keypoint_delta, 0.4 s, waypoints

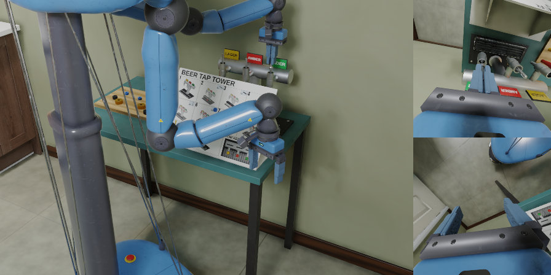R 176 818 1196, 2 100 0, -64 1 76, 94. L 244 655 1710, 0 100 0, -87 0 49, 7. Base. Camera 969, 0 50 86, 100 1 0

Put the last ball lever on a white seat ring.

R500500500 L501520500505499497493499504 B500500500
